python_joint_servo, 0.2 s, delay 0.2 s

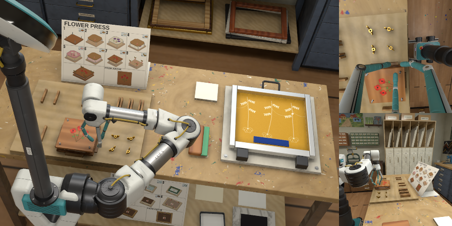R joints 90 38 -74 136 97 -101 -48, 418 -61 101, 0 1 -100, -83 56 1, 32, tips 0 -22 199, 20 12 200, -19 11 200. Torso joints 306. Base. Camera -651 -411 1695, 62 3 -78, 12 -99 6
arm.servo_j([1.567, 0.671, -1.296, 2.367, 1.691, -1.767, -0.842])
arm.gripper.move(0.032)
arm.move_thumb(0.000, -0.022, 0.199)
arm.move_index(0.020, 0.012, 0.200)
arm.move_middle(-0.019, 0.011, 0.200)
torso.move(0.306)
base.move(0.000, 0.000, 0.000)

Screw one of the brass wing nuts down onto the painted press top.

arm.servo_j([1.491, 0.808, -1.328, 2.379, 1.594, -1.746, -1.421])
arm.move_thumb(0.000, -0.023, 0.199)
